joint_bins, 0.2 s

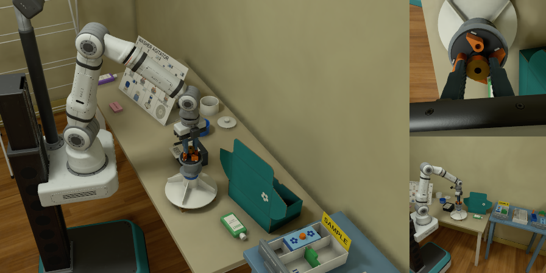R joints 21 9 118 0 53 -131, 452 -153 246, 0 0 -100, 94 34 0, 29. Torso joints 421. Base. Camera 198 -1514 1409, 17 76 -62, 98 -21 1

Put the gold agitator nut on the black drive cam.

129 128 128 130 128 218 42 128 128 128 128
